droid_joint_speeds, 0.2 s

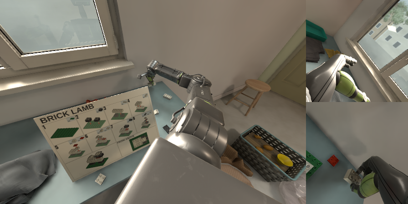R joints 17 76 -12 79 46 -65 23, 440 -672 811, -14 -24 -96, 86 -51 0, 13, tips 15 28 124, 15 67 125, 7 45 63, -10 41 57, -22 42 52. L joints 29 31 2 134 33 -71 100, 511 203 1087, 62 -77 -12, -78 -63 -2, 96, tips 15 12 123, 21 -106 124, 4 -106 125, -13 -107 122, -28 -104 102. Torso joints 311. Head -59 44. Camera 63 -72 1283, 37 -61 -70, -86 -52 0

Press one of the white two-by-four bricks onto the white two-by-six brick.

[-0.24, 0.17, 0.11, 0.29, 0.47, 0.26, -0.48, 1.00, 0.000, 0.000, 0.000, 0.000, 0.000, 0.000, 0.000, 0.000, 0.000, -0.004, 0.007, -0.005, -0.003, 0.003, -0.008, 0.00, 0.00, 0.00, 0.00, 0.00, 0.00, 0.00, 0.00, 0.000, 0.000, 0.000, 0.000, 0.000, 0.000, 0.000, 0.000, 0.000, 0.000, 0.000, 0.000, 0.000, 0.000, 0.000, 0.000, 0.00, 0.00]
